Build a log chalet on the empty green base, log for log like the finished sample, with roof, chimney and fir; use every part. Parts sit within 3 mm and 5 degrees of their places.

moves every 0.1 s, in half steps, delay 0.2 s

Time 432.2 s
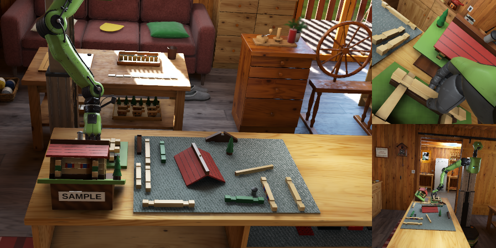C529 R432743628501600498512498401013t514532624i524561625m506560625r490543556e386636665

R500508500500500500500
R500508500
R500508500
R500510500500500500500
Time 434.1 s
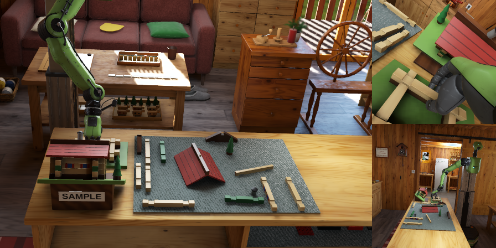C529 R432747628500600498509498400021t514528624i524564625m506564626r490543556e386640667

Rt501500500i500501500r500499506
R500492500t501498500i500502500m500502500r500499505
R500478500499500499500i500502500r500499504
R506458500496494501500t500499500m500501500
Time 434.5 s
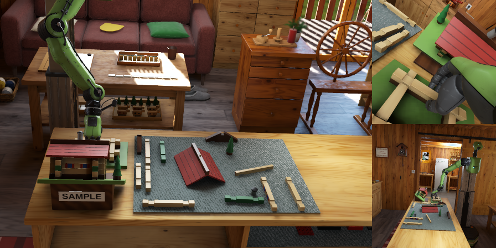C529 R432747628500600498509498400023t514528624i524565625m506566625r490541562e386640667

R514440501496486504500
R527436506495474507500r500500501
R539442513499464511500
R542458519502462511500
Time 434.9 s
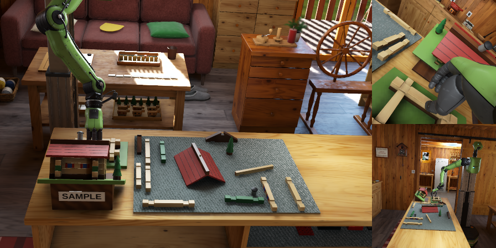C529 R434736628499600495516495401026t515526624i524567625m506568626r490540565e387631661

R530474518502472509500
R515486513503484506500
hold
hold
